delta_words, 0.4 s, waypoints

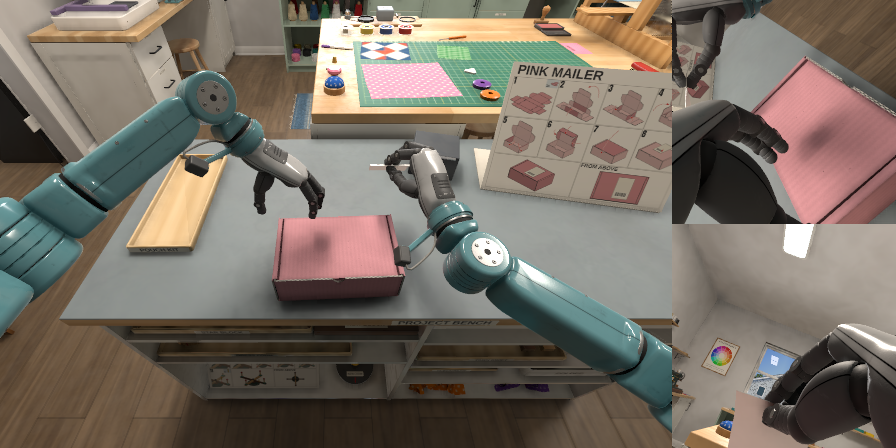R 101 330 435, -41 43 80, 6 -86 50, 0, tips 15 41 124, 21 52 125, 4 53 125. L -90 396 392, -7 100 0, -100 -7 0, 78, tips 15 0 125, 21 -93 125, 4 -94 126. Base. Head 0 48. Camera 1331, 0 74 67, 100 0 0

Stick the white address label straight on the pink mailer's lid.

R left 62 down 1 near 75 ccw 5 tipleft 1t501506498i500495498m500498499 L right 0 open 1t500500500i500500500m500500499 B500500500
